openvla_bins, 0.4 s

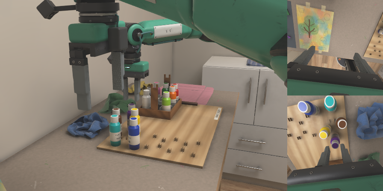R -41 5 951, 1 95 30, -93 -10 35, 30. L -72 -6 501, 1 95 30, 37 -28 89, 110. Base. Camera 1242, -1 -95 -30

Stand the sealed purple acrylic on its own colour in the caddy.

128 128 129 128 128 128 69 128 128 128 128 128 128 255 128 128 128
